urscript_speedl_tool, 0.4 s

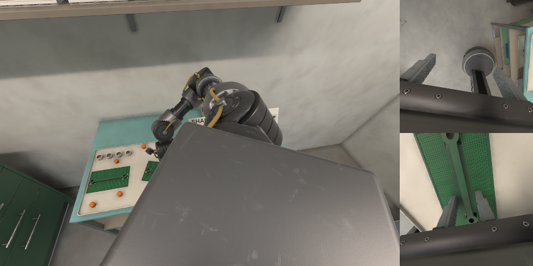R -161 731 351, -14 99 2, 12 0 99, 35. L -563 368 -224, 0 100 0, 34 0 94, 110. Base. Head -70 51. Camera 758, 0 78 63, 100 0 0

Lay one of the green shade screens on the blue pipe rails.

speedl(in_tool([-0.003, 0.000, 0.010, 0.00, 0.00, 0.00]), a=5) # right
rq_move(175) # right
speedl(in_tool([0.000, 0.000, 0.000, 0.00, 0.00, 0.00]), a=5) # left
rq_move(0) # left
set_base([0.000, 0.000, 0.000])
set_head([0.00, 0.00])
